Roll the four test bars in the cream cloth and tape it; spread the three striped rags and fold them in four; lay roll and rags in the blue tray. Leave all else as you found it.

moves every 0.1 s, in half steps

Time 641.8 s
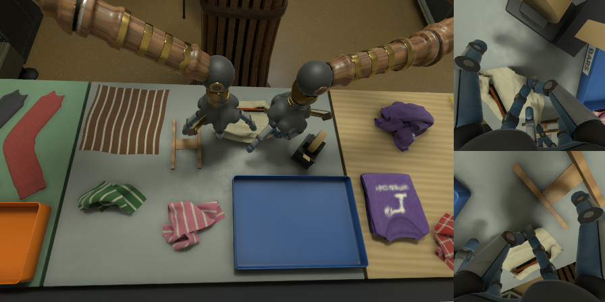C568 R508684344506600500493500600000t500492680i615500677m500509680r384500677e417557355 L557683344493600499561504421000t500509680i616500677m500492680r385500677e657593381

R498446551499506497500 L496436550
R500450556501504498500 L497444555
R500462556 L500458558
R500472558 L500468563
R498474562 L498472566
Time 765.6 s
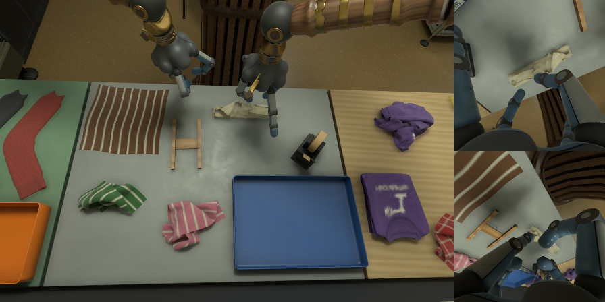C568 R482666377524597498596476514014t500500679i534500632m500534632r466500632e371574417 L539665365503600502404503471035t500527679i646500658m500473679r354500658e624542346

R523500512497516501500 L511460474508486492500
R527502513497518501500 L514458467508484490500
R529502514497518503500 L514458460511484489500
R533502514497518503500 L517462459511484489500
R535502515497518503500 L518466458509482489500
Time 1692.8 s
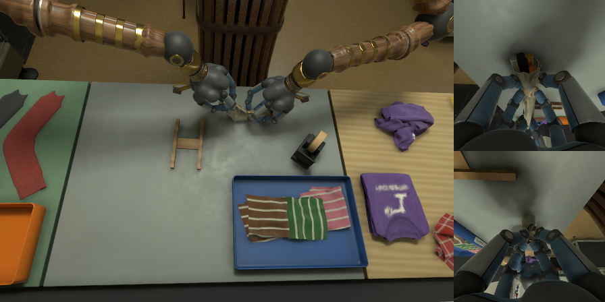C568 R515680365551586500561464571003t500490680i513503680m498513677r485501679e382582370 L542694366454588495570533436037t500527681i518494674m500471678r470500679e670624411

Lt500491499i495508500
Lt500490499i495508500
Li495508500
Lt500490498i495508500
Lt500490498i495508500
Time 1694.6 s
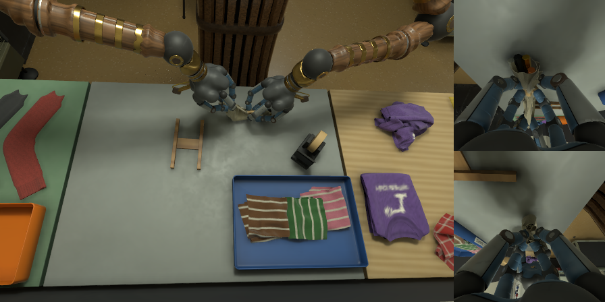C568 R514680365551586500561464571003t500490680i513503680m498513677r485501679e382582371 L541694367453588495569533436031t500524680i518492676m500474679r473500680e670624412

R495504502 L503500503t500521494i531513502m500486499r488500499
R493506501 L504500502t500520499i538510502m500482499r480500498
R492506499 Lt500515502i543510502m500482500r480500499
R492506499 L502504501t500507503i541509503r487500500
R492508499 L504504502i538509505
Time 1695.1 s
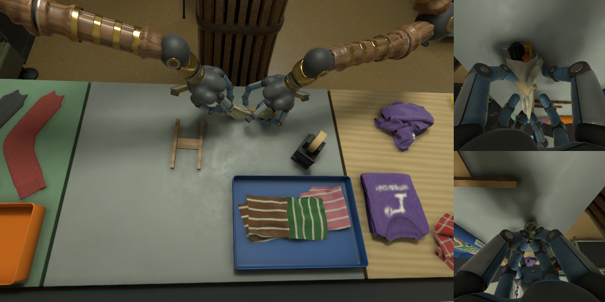C568 R513682365551586500561464571003t500490680i513504680m498513677r485501679e381582371 L541693367453588495570533436078t500550678i544499671m500452679r452500678e670624411

R492508499 L504504502t500500501i534509505m500498500
R492508499 L504506502i529510506
R491506501 L501500503i503501504
R491508501 L501500503i499500505
R491510501 L502498501i496499505
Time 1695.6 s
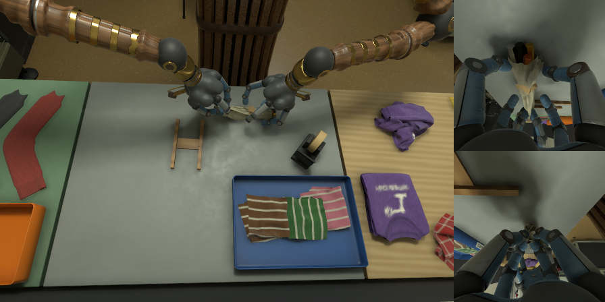C568 R511685364551586500561464571003t500490680i513504680m498513677r485501679e380581372 L542692367454589495570533436080t500550679i563504677m500450679r451500679e670624411

R491510501 L500496500i495498504
R491510501 L498496499i493498503
R491510501 L497492501i493499501
R491510501 L499488502i492499500
R491510501 L502486501i493499498
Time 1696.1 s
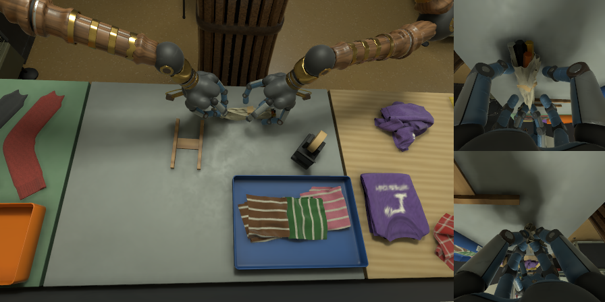C568 R508688364551586500561464571003t500490680i513504680m498513677r485501679e380581373 L542690367454588495570533436080t500550679i554501682m500450679r451500679e670623411

R493510501 L504482502e501498503
R494508500 L507480505i498499498
R494508500 L513480505500498504500
R493508501 L519480506499496508500
R493508501 L527480507499496513500
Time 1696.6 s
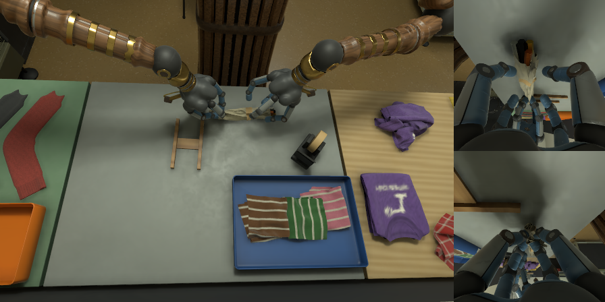C568 R506691363551586500561464571003t500490680i513504680m498513677r485502679e379581374 L545685367451587493570535437080t500550679i549500679m500450679r451500679e674620415

R493508501 L536482508499496513500
R495508502 L544486509497496512500e540458555
R496506500 L548488509497496512500e540454560
R497504501 L550490510499496513500e537450557
R497504501 L546494510500496511500e532452548
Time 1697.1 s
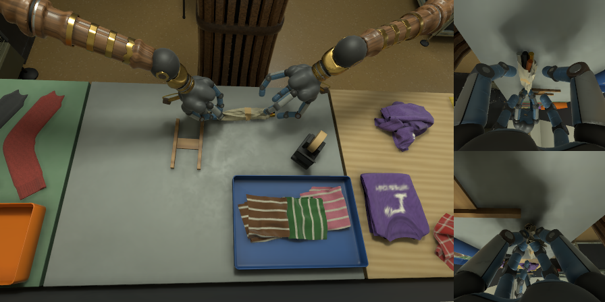C568 R505693363551586500561464571003t500491680i513504680m498513677r485502679e379581374 L555682369443581490568540439080t500550679i549500679m500450679r451500679e685608430

L527498507e520470526
L509500504499500502500e508488506
hold
hold
hold
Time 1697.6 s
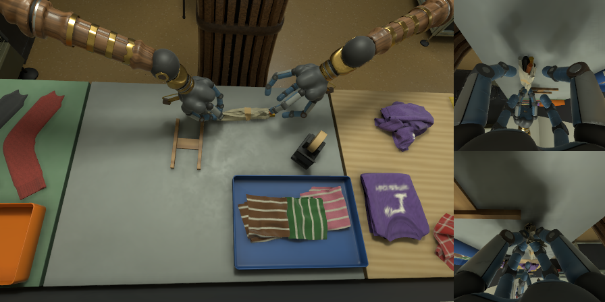C568 R505693363551586500561464571003t500491680i513504680m498513677r485502679e379581374 L560681370440579489567543440080t500550679i549500679m500450679r451500679e687604433

hold
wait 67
Lt500494502i495500501
hold
Lt500493502i495500501
Lt500493502i495500501
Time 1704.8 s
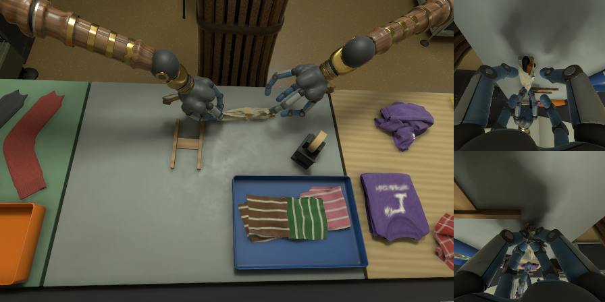C568 R505693363551586500561464571002t500491680i513504680m498513677r485502679e379581374 L560681370440579489567543440073t500543681i545500680m500450679r451500679e687604433

Lt500493502i495500501
Lt500493502i495500501
Lt500491500i495500501
Lt500489499i495500501
Lt500487497i495500500
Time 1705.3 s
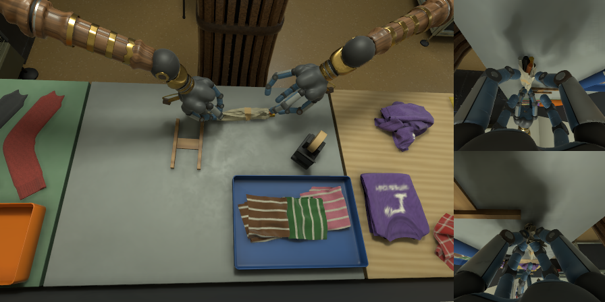C568 R505693363551586500561464571002t500491680i513504680m498513677r485502679e379581374 L560681370440579489567543440061t500530682i538500682m500450679r451500679e687604433

Lt500487496i495500500
Lt500491497i495500500
Li495500500
Li494500500
Li494500499
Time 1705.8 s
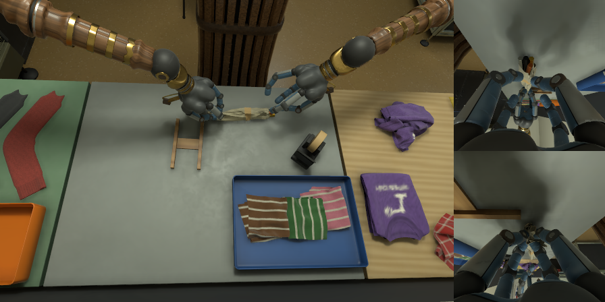C568 R505693363551586500561464571002t500491680i513504680m498513677r485502679e379581374 L560681370440579489567543440047t500517679i531500682m500450679r451500679e687604433

L501500503i493500499
L507502503499500502500i492500498
L513506505500500506500i492500498
L519510506499502508500i493500498
L523512507499502508500
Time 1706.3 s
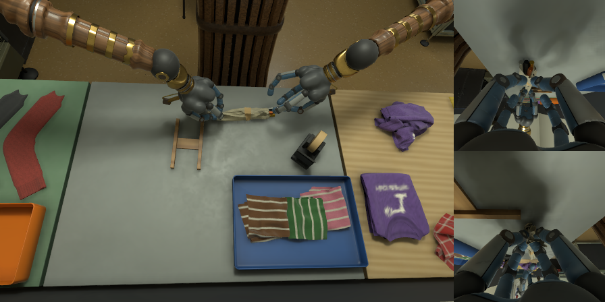C568 R505693363551586500561464571002t500491680i513504680m498513677r485502679e379581374 L563683370436576489565545439047t500517679i519500679m500450679r451500679e689601435

L523514507499500508500
L521514507498500510500
L516514504498502510500
L512516503499502508500
L504516502
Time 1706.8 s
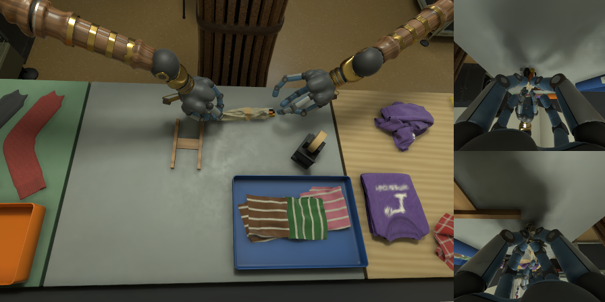C568 R505693363551586500561464571002t500491680i513504680m498513677r485502679e379581374 L567687371430571489561550438047t500517679i518500679m500450679r451500679e692594435

L499516502
L497516503
L497516501
L497516501
L496514500
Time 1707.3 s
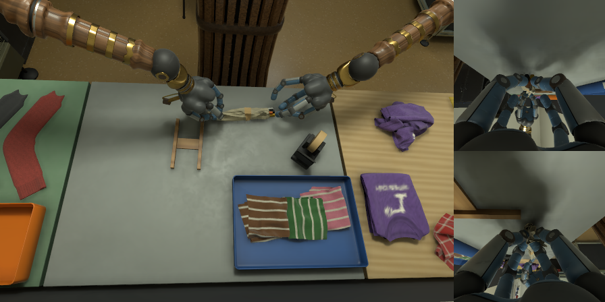C568 R505693363551586500561464571002t500491680i513504680m498513677r485502679e379581374 L567691371430571489560550438047t500517679i518500679m500450679r451500679e691596434

L496512500
L497508501
L499504502
hold
hold
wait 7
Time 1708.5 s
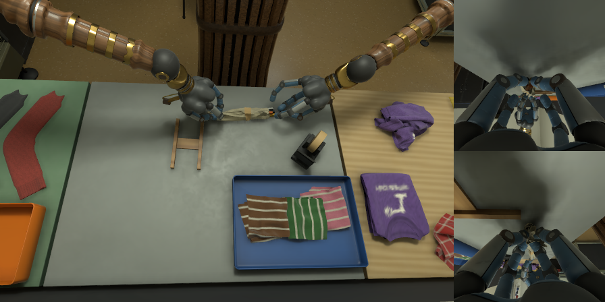C568 R505693363551586500561464571002t500491680i513504680m498513677r485502679e379581374 L566694371430571489560550438047t500517679i518500679m500450679r451500679e691597434

L498502504
L496506505
L493506506
L491504505
L490502502
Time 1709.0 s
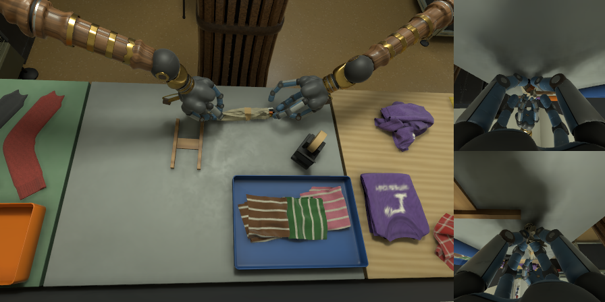C568 R505693363551586500561464571002t500491680i513504680m498513677r485502679e379581374 L565695372430571489560550438047t500517679i518500679m500450679r451500679e690599434

L487500501
L485500500e491520507
L483498499e489522506
L483498499e491518501
L483498499e491516496
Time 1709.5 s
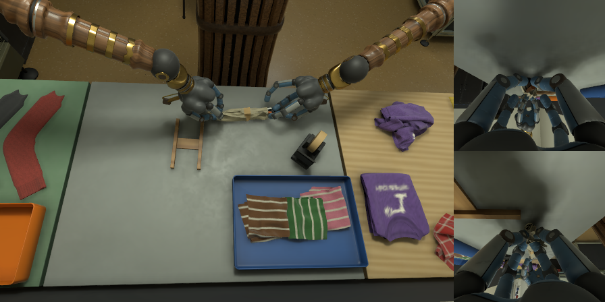C568 R505693363551586500561464571002t500491680i513504680m498513677r485502679e379581374 L561695371430571489560550438047t500517679i518500679m500450679r451500679e688603435

L483500499e491516496
L483500499t500500501i499500499e491516496
L483500499e491518496
L485498500i499499499e493514495
L487498499i499499500
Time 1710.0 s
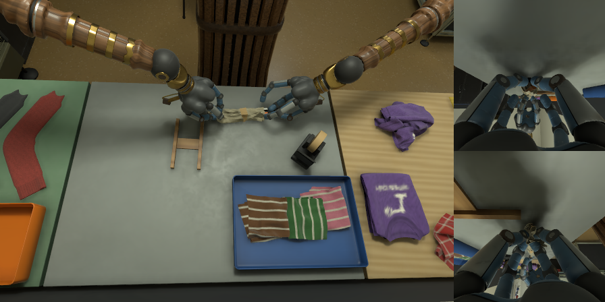C568 R505693363551586500561464571002t500491680i513504680m498513677r485502679e379581374 L557695371430571489560550438048t500518680i517500678m500450679r451500679e685607434

L489498500t500499499
Li500500501
L497500501t500499498
Li501501501
hold
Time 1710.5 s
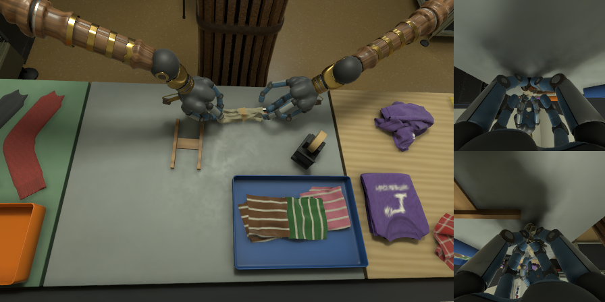C568 R505693363551586500561464571002t500491680i513504680m498513677r485502679e379581374 L556695370430571489560550438047t500516678i517500679m500450679r451500679e685608434

Lt500501500
Lt500501501i501501500
hold
Li501501499
Lt500500501i500500499
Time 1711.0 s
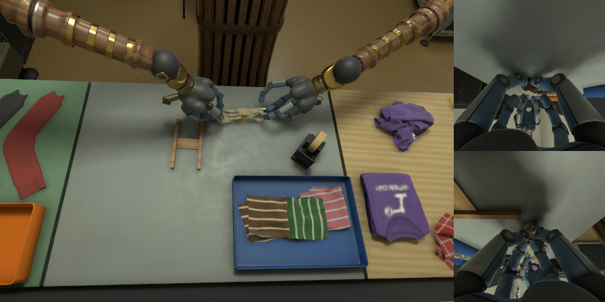C568 R505693363551586500561464571002t500491680i513504680m498513677r485502679e379581374 L556695370430571489560550438048t500517679i518501679m500450679r451500679e685608434

hold
Lt500500501
hold
L499500502
hold
Lt500499499
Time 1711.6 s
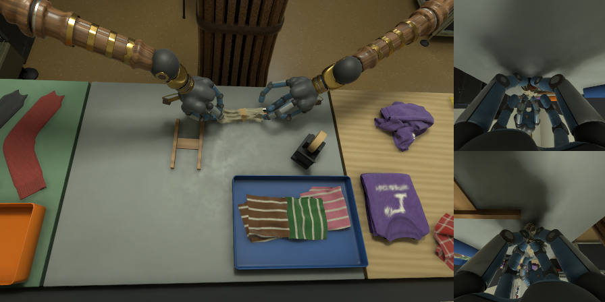C568 R505693363551586500561464571002t500491680i513504680m498513677r485502679e379581374 L556695370430571489561550438047t500517680i518500678m500450679r451500679e685608434

hold
Lt500500498
Li499499501
Lt500501499
Lt500506502i504499501m500508501r507500501
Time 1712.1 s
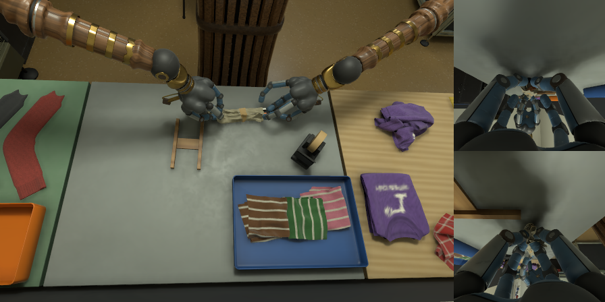C568 R505693363551586500561464571002t500491680i513504680m498513677r485502679e379581374 L556695370430571489560550438047t500517677i517500679m500450679r451500679e685608434

L502496501t500519501i522500499m500514500r513500500
L506494502t500519500i530501498m500507500r507500500
L507490503t500526500i526501499m500496499r497500499
L507490503t500524501i521501501m500492500r493500500
L504486502499500497500t500521501i516501502
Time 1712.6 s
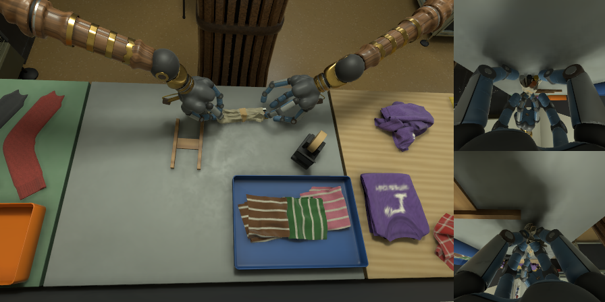C568 R505693363551586500561464571002t500491680i513504680m498513677r485502679e379581374 L557693371430571489560550438063t500539677i542499677m500456679r457500679e686606434

L499482502500500494500t500516501i512501501
L494476500501500492500t500512501i508501501
L488470497501500492500t500492499i489500498m500511497r511500497
L484470498501500492500t500479496i474500493m500522492r522500492
L481476499500500494500t500500501i500500501m500498501r497500501
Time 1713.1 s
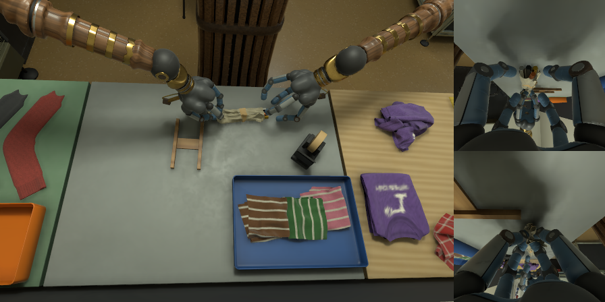C568 R505693363551586500561464571002t500491680i513504680m498513677r485502679e379581374 L556687370435575489563546438075t500552677i549500677m500458677r459500677e685608433

L479482498501500492500t500504502i504500503m500490503e483526484
L477486499503500488500t500503503e477534477
L475490498502500486500m500494501
L473490497502500486500t500497500
L471492497502500486500
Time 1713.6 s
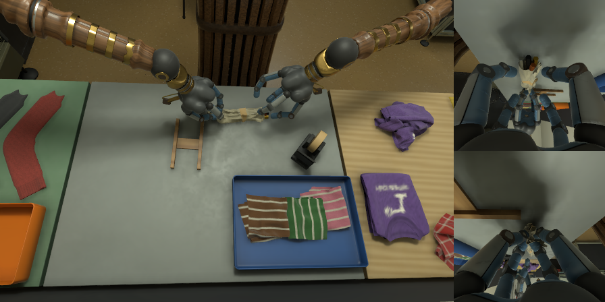C568 R505693363551586500561464571002t500491680i513504680m498513677r485502679e379581374 L549683369444582491568540439076t500548679i548500679m500453679r453500679e679616427

L471494497501500487500
L475496498502500490500
L478496500500500494500
L487496501500500496500
hold
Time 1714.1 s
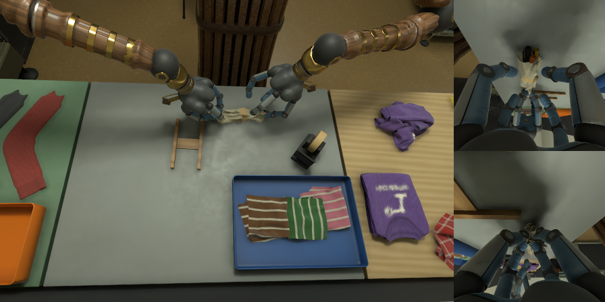C568 R505693363551586500561464571002t500491680i513504680m498513677r485502679e379581374 L543682368451587492572535440076t500548679i548500679m500452679r452500679e672623418

hold
hold
hold
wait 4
L496500500t500503500i503500500m500497500r497500500e493508501
L491502501t500509500i509500500m500491500r491500500
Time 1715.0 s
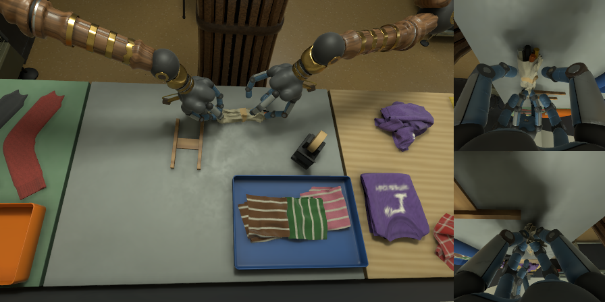C568 R505693363551586500561464571002t500491680i513504680m498513677r485502679e379581375 L543682368451587492572535440077t500548679i548500679m500452679r452500679e672623418

L487504501t500513500i514500500m500487500r486500500
L483504499m500489500
L486504498
L487506499t500502500
L491510501
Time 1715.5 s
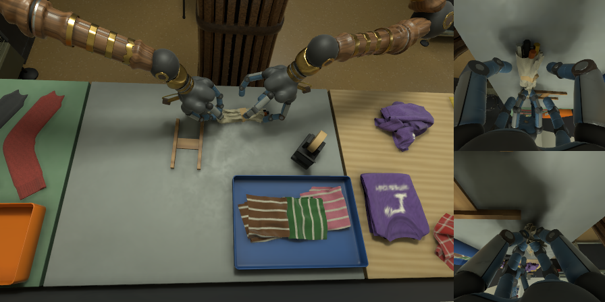C568 R505693363551586500561464571002t500491680i513504680m498513677r485502679e379581375 L540683367451587492572535440103t500561679i562500679m500439679r438500679e669626416

L492512503
L493514501
L496516500
L497518501
L499518502e496508505
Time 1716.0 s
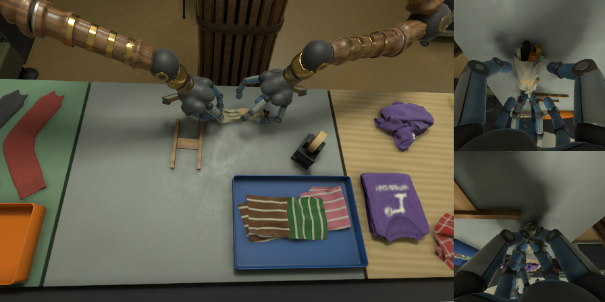C568 R505693363551586500561464571002t500491680i513504680m498513677r485502679e379581375 L537688367451587492572535440104t500562679i562500679m500438679r438500679e667628415

L501516503e495506507
L501514503
L501512503
L502510501
hold
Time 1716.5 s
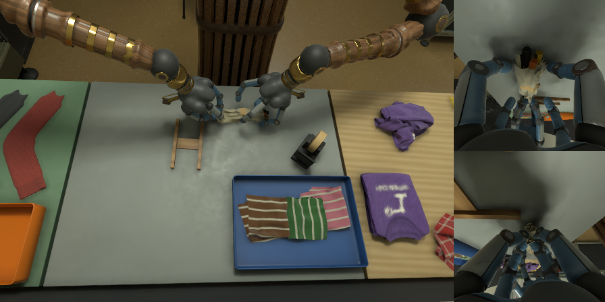C568 R505693363551586500561464571002t500491680i513504680m498513677r485502679e379581375 L538692367451587492572535440103t500561679i562500679m500438679r438500679e667629417

hold
hold
L501504503t500495500i494501500m500506500r506500499
L503506503t500489500i489501500m500511500r512500499
L505506504t500489500i488501500m500512500r512500500
L506504502t500489500i488501500m500512500r512500500
